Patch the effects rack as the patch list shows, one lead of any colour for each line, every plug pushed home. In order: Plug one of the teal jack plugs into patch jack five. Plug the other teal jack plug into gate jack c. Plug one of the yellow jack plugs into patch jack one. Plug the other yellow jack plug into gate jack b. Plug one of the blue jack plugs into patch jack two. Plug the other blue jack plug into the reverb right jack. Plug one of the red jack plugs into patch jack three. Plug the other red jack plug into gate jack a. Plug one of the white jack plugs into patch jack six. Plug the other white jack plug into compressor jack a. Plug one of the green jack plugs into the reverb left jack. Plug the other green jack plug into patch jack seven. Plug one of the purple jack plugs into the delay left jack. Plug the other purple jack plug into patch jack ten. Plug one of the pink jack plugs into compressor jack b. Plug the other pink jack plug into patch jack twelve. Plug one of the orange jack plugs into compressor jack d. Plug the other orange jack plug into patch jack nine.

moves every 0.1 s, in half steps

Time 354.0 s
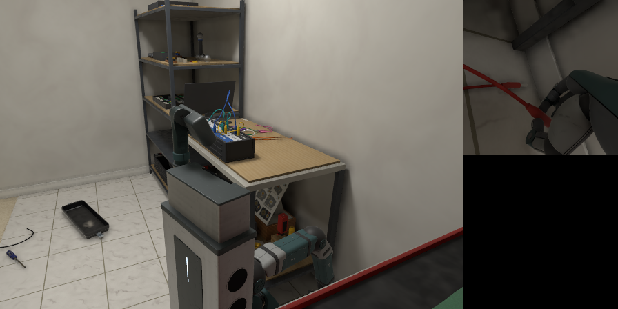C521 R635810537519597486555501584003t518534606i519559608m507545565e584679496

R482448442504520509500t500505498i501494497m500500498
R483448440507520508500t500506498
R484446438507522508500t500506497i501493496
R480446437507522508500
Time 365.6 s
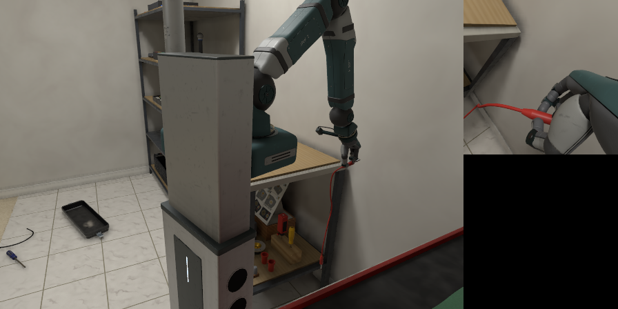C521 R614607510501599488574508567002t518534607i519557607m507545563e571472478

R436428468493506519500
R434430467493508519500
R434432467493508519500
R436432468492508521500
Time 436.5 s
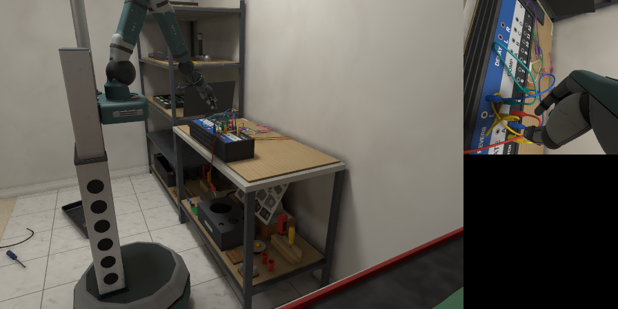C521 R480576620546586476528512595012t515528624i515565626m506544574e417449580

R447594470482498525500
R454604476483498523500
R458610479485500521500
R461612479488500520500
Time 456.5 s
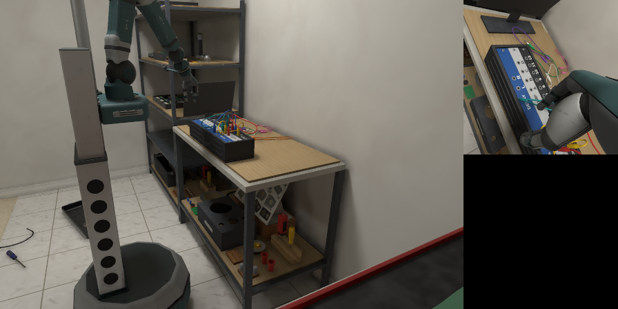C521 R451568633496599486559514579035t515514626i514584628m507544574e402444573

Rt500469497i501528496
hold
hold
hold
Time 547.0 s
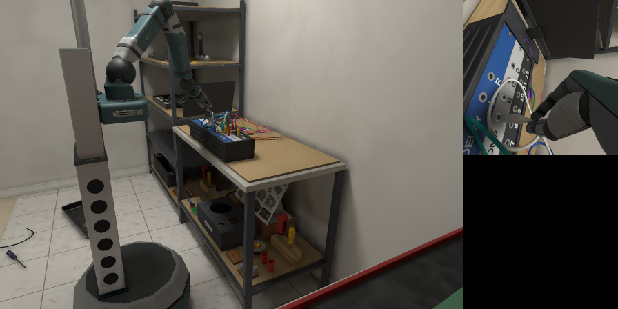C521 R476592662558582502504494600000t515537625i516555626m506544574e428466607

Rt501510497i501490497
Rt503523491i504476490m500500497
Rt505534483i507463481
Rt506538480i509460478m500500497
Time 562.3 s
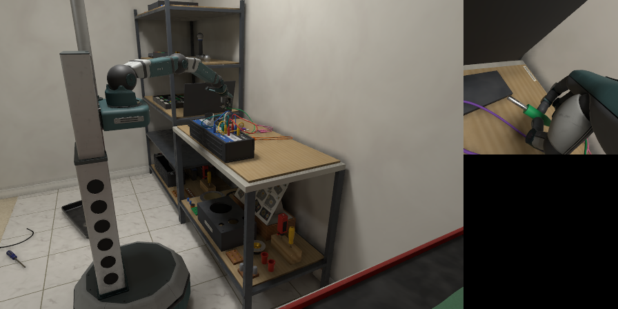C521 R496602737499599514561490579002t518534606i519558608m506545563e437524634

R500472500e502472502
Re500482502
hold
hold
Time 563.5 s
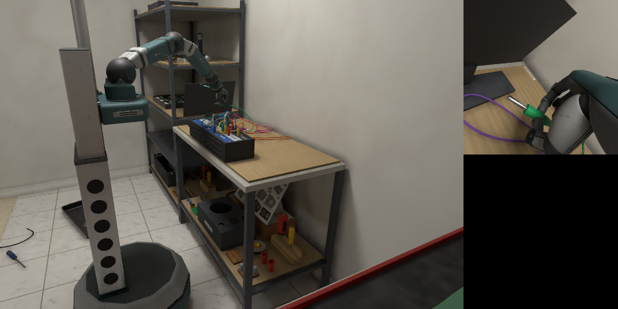C521 R487595725500599514560489579002t518534606i519558608m506545563e434498630

R444488416494496499500
R443492412494496501500
R437496411492494500500
R430500416492492498500
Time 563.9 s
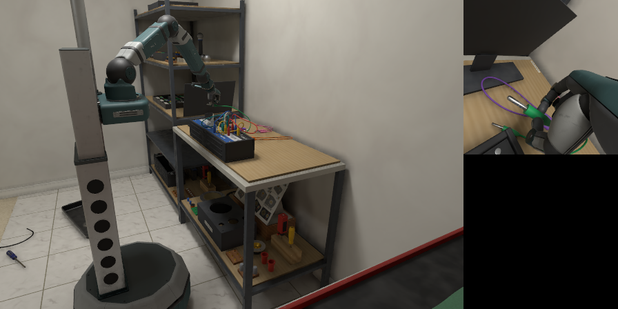C521 R475593707500599511558491581002t518534606i519558608m506545563e429481622

R422504424492488498500
R414508435492486498500
R406512443494486499500
R401514448494484499500
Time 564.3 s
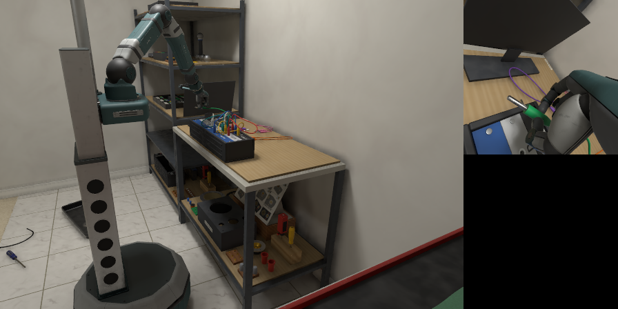C521 R459594693501600507550493586002t518534606i519558608m506545563e423472618

R400518452494482499500
R401522454494482499500
R409538458496484501500
R418554462496486499500
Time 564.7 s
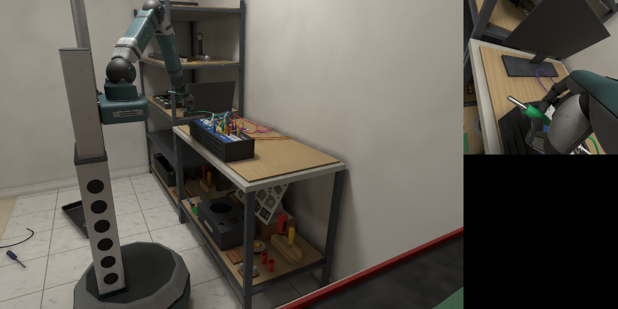C521 R439599683502600505539495592002t518534606i519558608m506545563e416468617

R431572469498488500500
R442582475500490500500
R453588480500492500500
R463590484500494500500
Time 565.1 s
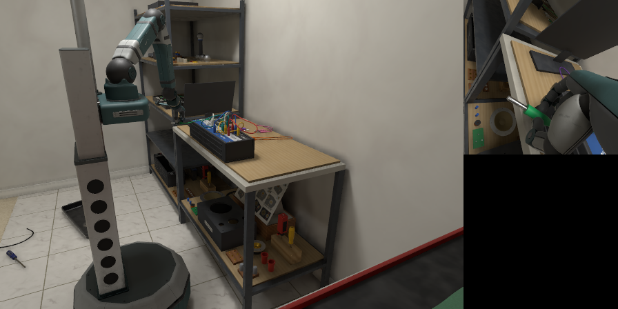C521 R427615677502600504531496595002t518534606i519558608m506545563e415478627

R474588488500496500500
R483588492
R495586497
R500584500500500500500
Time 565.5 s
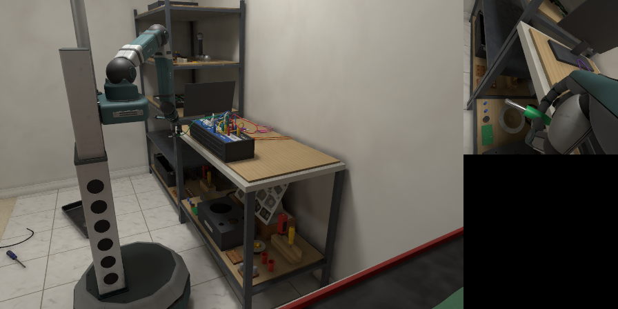C521 R424631675501600504529496595002t518534606i519557608m506545563e416494636

R502578500
R502570500
R502544500
hold
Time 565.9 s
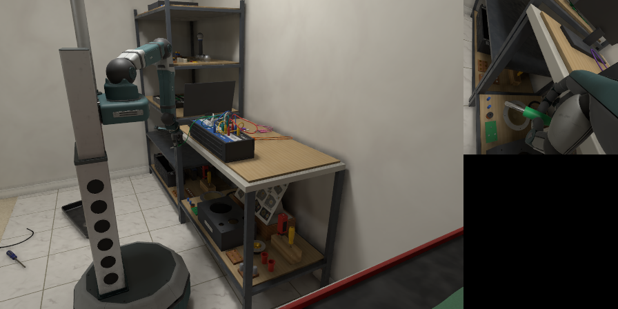C521 R424647676501600504529496595002t518534606i519557608m506545563e417508641

R500500500
hold
R500500500
hold
Rt500506498i500494499
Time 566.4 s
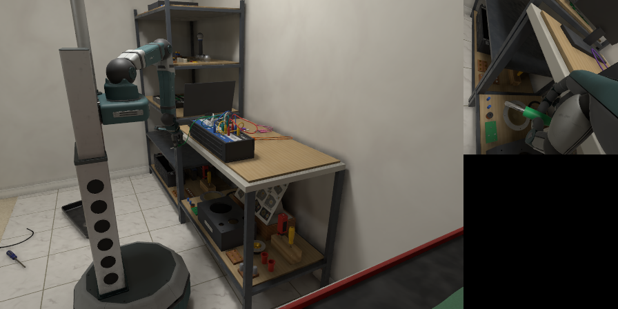C521 R424647676501600504530496595002t518534606i519557608m506545563e417508641

Rt501498508i498504510m500500501
Rt500482517i496525518m500499505
Rt493463517i496541515m500498508
Rt499462510i498540505m500499508
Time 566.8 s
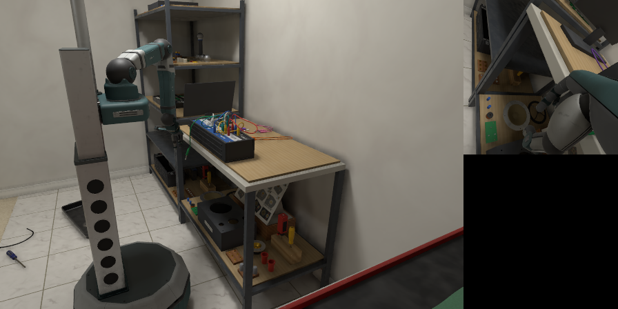C521 R424647676501600504530496595029t518518623i515580626m506543568e417508641

Rt499473501i500523498m500500506
Rt501487498i501510497m500501504
Rt499492498
Ri500506498
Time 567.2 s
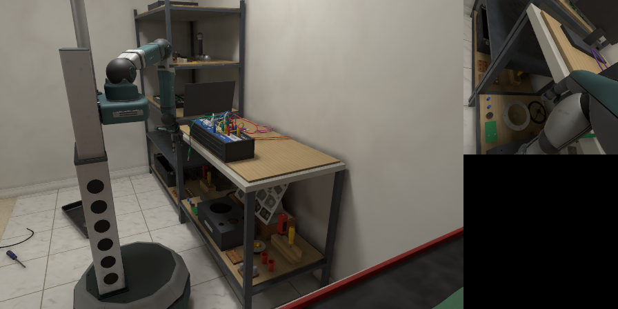C521 R424647676501600504530496595067t516490624i515601625m506544574e417508641

hold
hold
hold
hold
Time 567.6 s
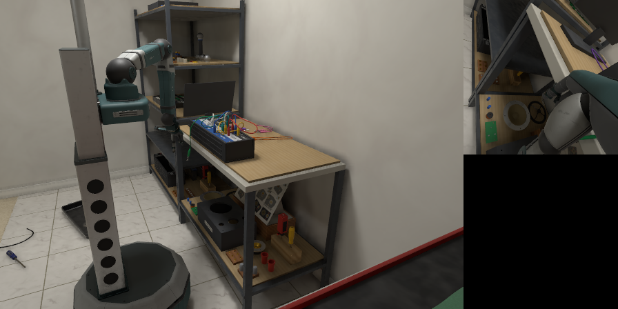C521 R424647676501600504530496595071t515488623i515603625m506544574e417508641

hold
hold
hold
hold
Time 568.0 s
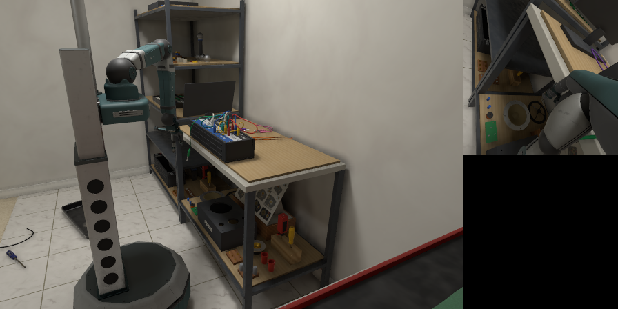C521 R424647676501600504530496595071t515488623i515603625m506544574e417508641

hold
hold
hold
hold
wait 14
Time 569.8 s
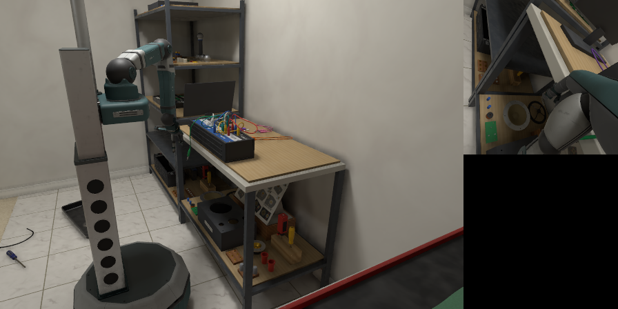C521 R424647676501600504530496595071t515488623i515603625m506544574e417508641

R497494493498488489500t500514502i500490501
R496488489498474481500t500517502i500487501
R495486485497468475500t500515501i500488500
R495488485497468475500t500510500i500490500
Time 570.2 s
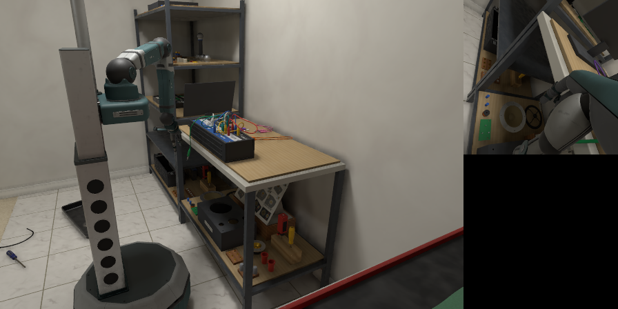C521 R424645674512599504515495599050t515503625i515591626m506544574e416506641

R495488485498468473500t500510500i500489500
R497488485498468473500t500512500i500488500
R497488485500470473500t500511500i500490500
R501488488502472472500t500509500i500488500
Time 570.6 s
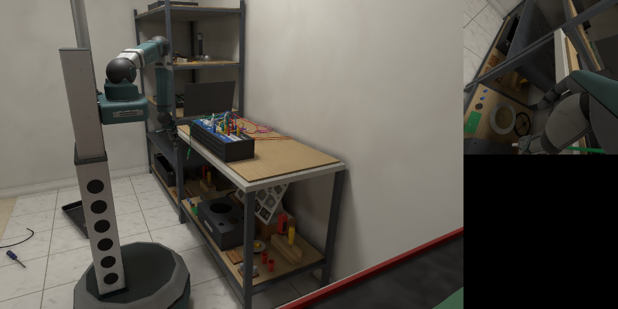C521 R424643671530595507492495600031t515515625i515578626m506544574e415505641

R503488486502472472500t500509500i500488500
R505490487502474472500t500509500i500494500
R506490489504476472500t500500499i500497499
R508492490504476472500t500504499i500493499m500500499
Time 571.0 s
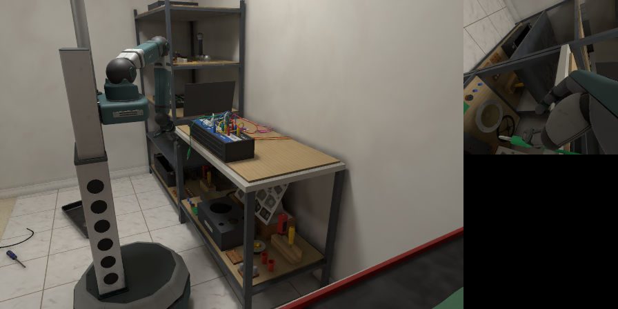C521 R426640669546587516472497596017t515524625i516568626m506544574e415505641

R508492490504478472500t500504500i500498500m499500500
R506492489503480474500t500506499i500496499m500500499
R506494493503488484500t501510498i501493498m500500497
Rt500501500i500501500m500500501
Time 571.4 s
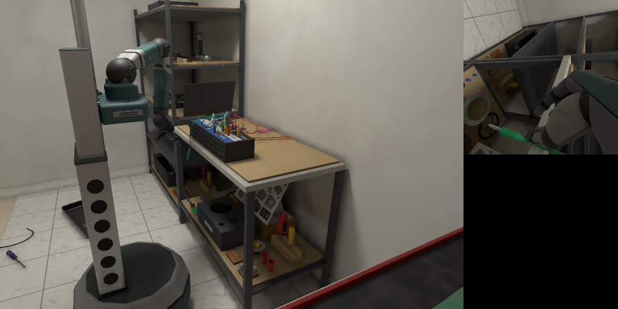C521 R427638667557578525460500591009t516529624i516563624m506544573e415507641

Rm500500501
R500500500500500500500
R502502500498500500500i499502501
R509512508491504504500
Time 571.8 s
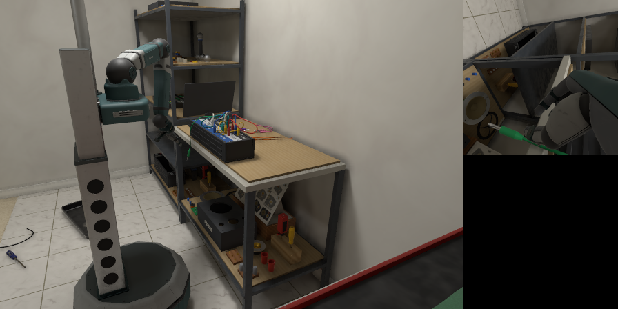C521 R427638667558578525459500591011t515528624i516566625m506544574e415507641

R519522514481508510500
R524526520477510513500
R522524519477510513500
R523522517479510512500
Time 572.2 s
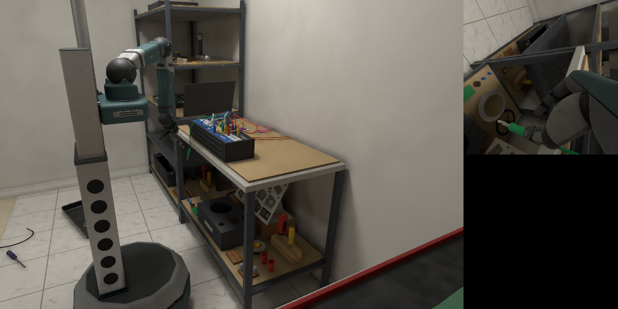C521 R431644670552585510465511593012t515528624i515566626m506544574e418506640

R523524515479510512500
R526528514481510510500
R528532512486510509500
R527532506493508505500
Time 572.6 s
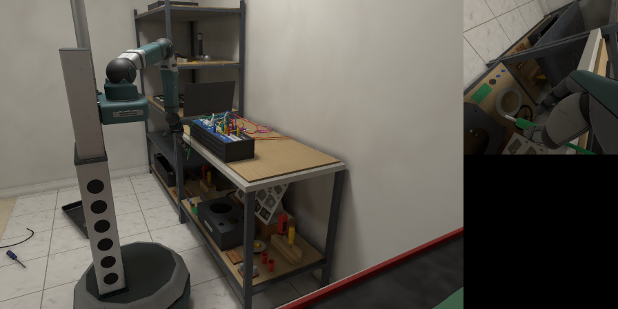C521 R436649672547588497469520593012t515528624i515566626m506544574e421508640

R524528501498506502500
R516516499500504500500
hold
hold
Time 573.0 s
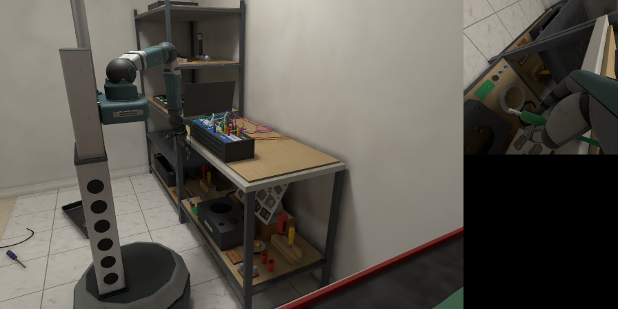C521 R440654673545589493473521594012t515528624i515566626m506544574e423512640

hold
Rt500505500i501493500
hold
Ri501493500
Rt500504500i501493499
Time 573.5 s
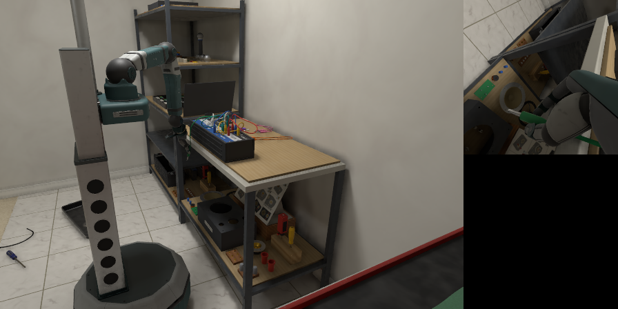C521 R440653673545589493473521594005t516532624i516560626m506544574e423512640

Rt499500500i500496500
Rt500508498i501491497m500500499
Rt502517494i503483493m500500497
Rt503524490i504478489
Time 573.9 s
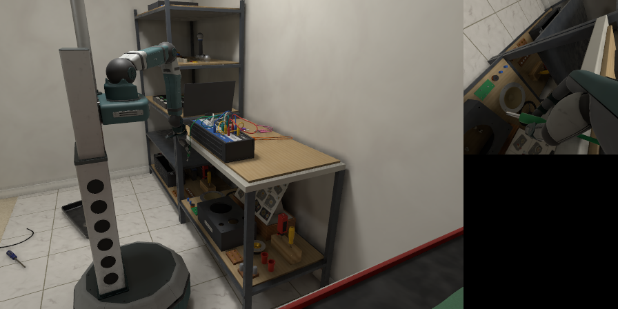C521 R440653673545589493473521594003t515533624i516557626m506544573e423512640

Rm500500497
Rt503523491i503478490m500500497
Rm500500497
Rt503522492m500500497
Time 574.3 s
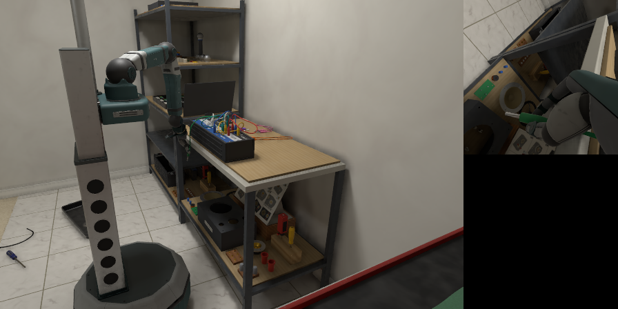C521 R440653673545589493473521594001t515535624i517557625m506544570e423512640

Rt502516495i502483494m500500497
R491490496500498500500t502510498i502490497m500500497
R474472488500494500500m500500497
R465448484505492497500t502510497i502489496m500500497
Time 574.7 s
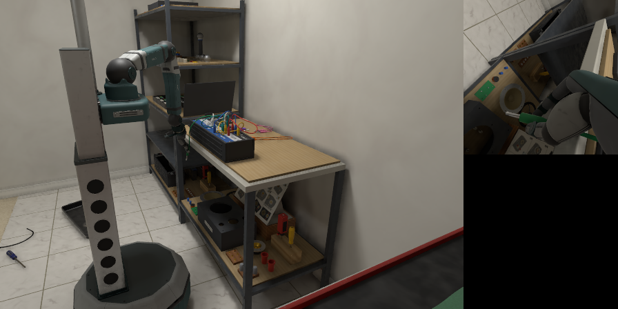C521 R438651672546589494471521593002t515534624i516557626m506544566e422509640

R466432485509492496500m500500497
R473420490512490492500t502512496i502488496m500501498
R479412493514490491500t502515495i502486495
R478404495514490491500t502517494i502484493
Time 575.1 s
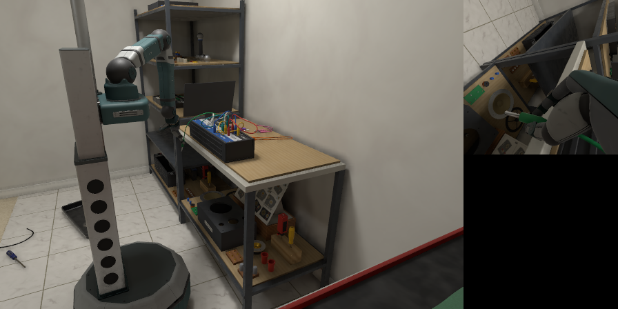C521 R432635670550587504466515593002t515534624i517557626m506545563e417495637

R480400496512492492500t503519493i503481492
R484398497509492494500t503521492i504479491
R486394497507494495500t503523491i504478490
R488392499505494495500
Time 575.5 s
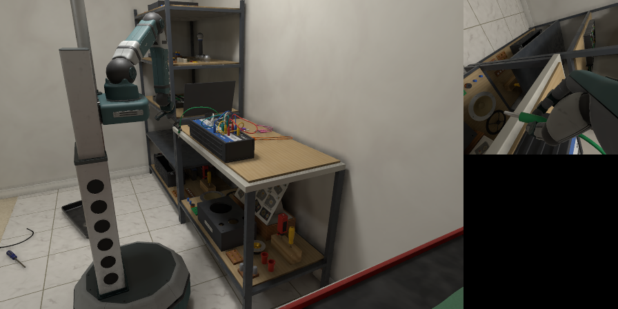C521 R428614670553584514461510592002t515535624i517557625m506545563e412477627

R488390499503494497500
R490390500501494496500
R490388500501494496500
R490388498501494496500
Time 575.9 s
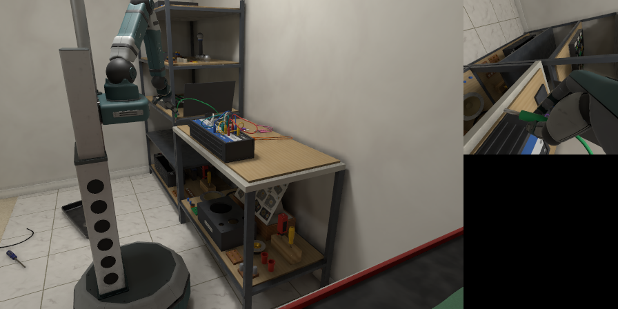C521 R426591670555582518457509590000t515536624i516556625m506545563e405459610

R488388497500494498500
R486388497
R486386497498496500500
R487386495496496499500
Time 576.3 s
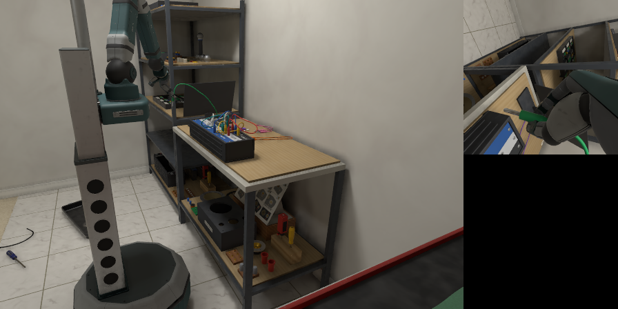C521 R423568669555581520454510588000t515536624i516556625m506545563e399447587

R485386495496496499500
R483386494496496501500
R483388492494496501500
R483386492494496501500
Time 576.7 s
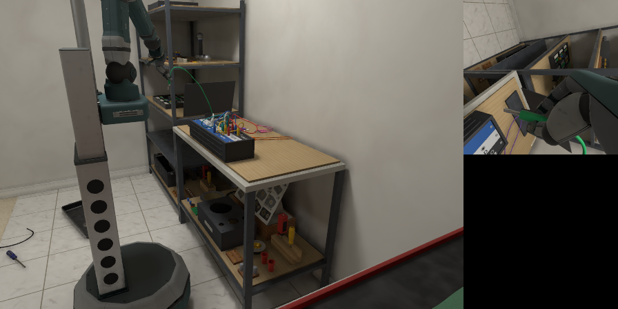C521 R419544668554582519451512586000t515536624i516556625m506545563e393443565

R483388492491496502500
R484388490489496502500
R482390490485496503500
R482392488481496502500
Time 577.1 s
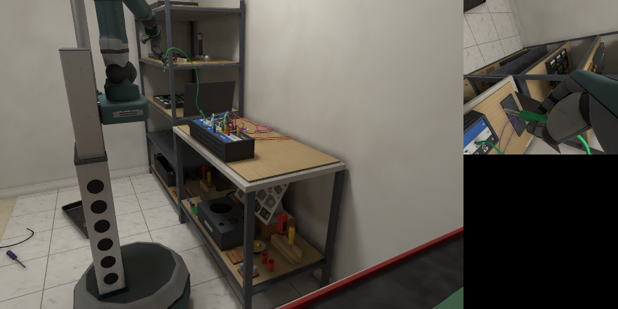C521 R415521666552584515448518584000t515536624i516556625m506545563e391444553

R483396486479496504500
R483400484477496503500
R483404484474496505500
R486426489479496504500
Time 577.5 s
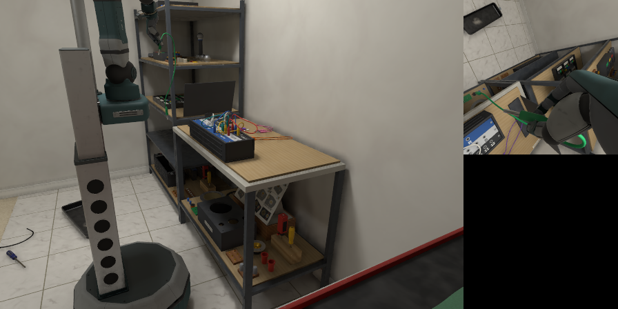C521 R411500662550586503445529578000t515536623i516556625m506545563e391444552

R495462497
hold
hold
hold
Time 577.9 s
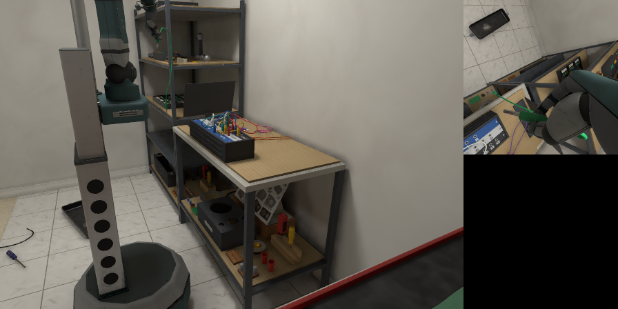C521 R411496661550587499444533576000t515536623i516556625m506545563e392444554

hold
hold
R502500500500500500500
hold
